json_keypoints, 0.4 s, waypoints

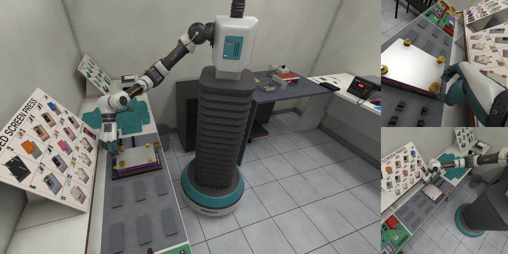R 472 -504 90, 0 0 -100, 95 30 1, 38, tips 15 20 125, 24 73 125, 6 74 125, -10 40 66, -21 40 59. Base. Camera 1037 -66 702, -79 -11 -60, -16 99 3
{"arm": {"points": [471.1, -504.3, 209.7, 443.9, -512.4, 89.5, 499.3, -495.0, 89.8], "thumb": [15.0, 20.4, 124.5], "index": [23.6, 72.9, 125.2], "middle": [6.3, 73.9, 125.3], "ring": [-10.1, 40.3, 65.7], "little": [-21.2, 39.5, 59.4]}, "base": [0.0, 0.0, 0.000]}

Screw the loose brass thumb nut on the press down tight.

{"arm": {"points": [465.6, -481.4, 208.4, 438.5, -490.1, 88.3, 494.0, -472.7, 88.6], "thumb": [14.8, 20.1, 124.6], "index": [23.6, 73.3, 124.7], "little": [-21.0, 39.5, 59.5]}, "base": [0.1, 0.0, 0.000]}
